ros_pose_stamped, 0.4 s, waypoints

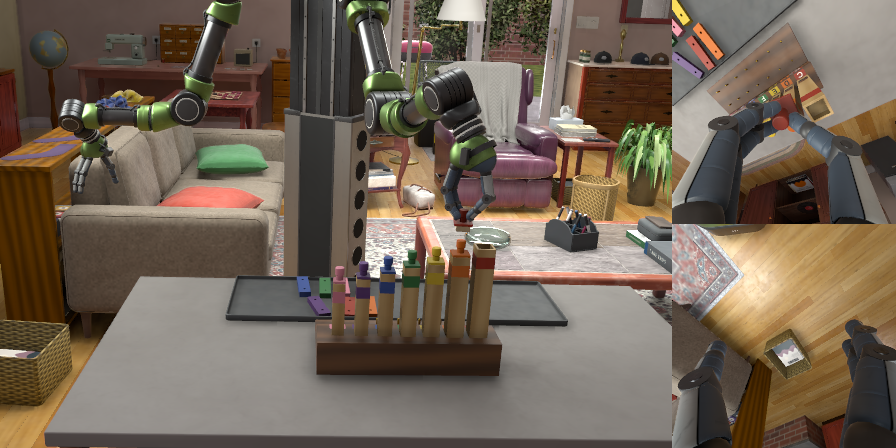R 274 -598 115, 0 0 -100, 100 0 0, 126, tips 0 -75 146, 12 74 147, -12 74 147. L 487 701 315, 0 -5 -100, 9 99 -5, 7, tips 0 12 144, 12 -12 147, -12 -11 147. Base. Camera 1790 1198 722, -81 -49 -31, -53 85 3
right_pose: {position: {x: 0.2744, y: -0.5984, z: 0.1147}, orientation: {x: -0.707, y: -0.707, z: 0.000, w: 0.001}}
right_gripper: {position: 0.1261}
right_thumb: {thumb_x: 0.0000, thumb_y: -0.0748, thumb_z: 0.1456}
right_index: {index_x: 0.0115, index_y: 0.0736, index_z: 0.1467}
right_middle: {middle_x: -0.0115, middle_y: 0.0736, middle_z: 0.1467}
left_pose: {position: {x: 0.4867, y: 0.7010, z: 0.3146}, orientation: {x: 0.043, y: 0.999, z: -0.026, w: 0.002}}
left_gripper: {position: 0.0065}
left_thumb: {thumb_x: 0.0000, thumb_y: 0.0121, thumb_z: 0.1444}
left_index: {index_x: 0.0115, index_y: -0.0118, index_z: 0.1467}
left_middle: {middle_x: -0.0115, middle_y: -0.0111, middle_z: 0.1466}
base: {forward: 0.0000, left: 0.0000, turn_left: 0.000}

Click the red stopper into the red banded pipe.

right_pose: {position: {x: 0.2746, y: -0.5985, z: 0.1146}, orientation: {x: -0.707, y: -0.707, z: 0.000, w: 0.001}}
left_pose: {position: {x: 0.4990, y: 0.7561, z: 0.3134}, orientation: {x: 0.000, y: 1.000, z: -0.026, w: 0.003}}
left_gripper: {position: 0.0000}
left_thumb: {thumb_x: 0.0000, thumb_y: 0.0002, thumb_z: 0.1394}
left_index: {index_x: 0.0115, index_y: 0.0012, index_z: 0.1417}
left_middle: {middle_x: -0.0115, middle_y: 0.0001, middle_z: 0.1422}
base: {forward: 0.0000, left: -0.0001, turn_left: 0.000}
